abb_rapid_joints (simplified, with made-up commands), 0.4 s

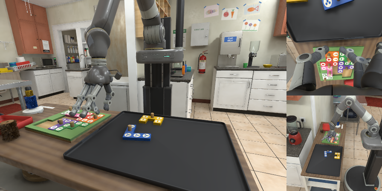R joints 7 41 -13 117 19 25 -34, 521 -150 89, 6 -1 -100, 98 -21 6, 32, tips 0 -29 175, 30 124 157, 0 27 178, -30 118 162. Torso joints 903. Base. Camera 1046 170 292, -94 -24 -25, -24 97 -3
MoveAbsJ [6.6,40.6,-13.4,117.1,19.0,25.0,-34.1], v10, fine, tool0;
g_MoveTo 32.1;
Set_thumb [0.0,-28.7,175.5];
Set_index [30.3,124.1,157.2];
Set_middle [0.0,26.6,178.1];
Set_ring [-30.3,118.4,162.5];
Set_torso [902.8];
Set_base [0.0,0.0,0.0];

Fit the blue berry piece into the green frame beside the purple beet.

MoveAbsJ [-7.2,41.6,-14.4,115.4,17.7,26.3,-24.9], v300, fine, tool0;
g_MoveTo 32.7;
Set_thumb [0.0,-28.9,175.4];
Set_index [30.3,124.4,156.9];
Set_middle [0.0,26.8,178.0];
Set_ring [-30.3,121.4,159.4];
